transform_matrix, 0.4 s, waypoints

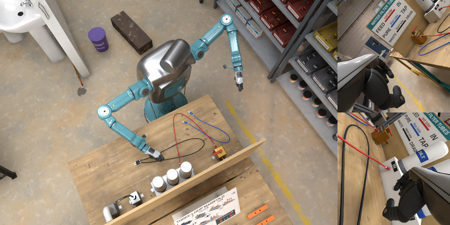R 517 -435 90, 38 -12 -92, 80 53 27, 14, tips 17 26 107, 17 67 108, 6 43 74. L 478 340 179, 36 -5 -93, -81 47 -34, 14, tips 18 -27 106, 17 -67 108, 6 -43 74. Base. Camera 902 -553 1897, -32 20 -93, 61 79 -3
right matrix: -0.457 0.803 0.383 0.517 0.837 0.534 -0.119 -0.435 -0.300 0.266 -0.916 0.090; gripper: 0.014; thumb: 0.017 0.026 0.107; index: 0.017 0.067 0.108; middle: 0.006 0.043 0.074
left matrix: -0.458 -0.811 0.363 0.478 -0.880 0.473 -0.053 0.340 -0.129 -0.344 -0.930 0.179; gripper: 0.014; thumb: 0.018 -0.027 0.106; index: 0.017 -0.067 0.108; middle: 0.006 -0.043 0.074
base: 0.000 0.000 0.000

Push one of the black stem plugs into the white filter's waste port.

right matrix: -0.458 0.802 0.383 0.517 0.837 0.534 -0.117 -0.436 -0.299 0.267 -0.916 0.090; index: 0.017 0.067 0.107
left matrix: -0.457 -0.812 0.363 0.478 -0.880 0.473 -0.051 0.339 -0.130 -0.342 -0.930 0.179; thumb: 0.017 -0.026 0.106; middle: 0.006 -0.043 0.073
base: -0.006 -0.042 -0.003
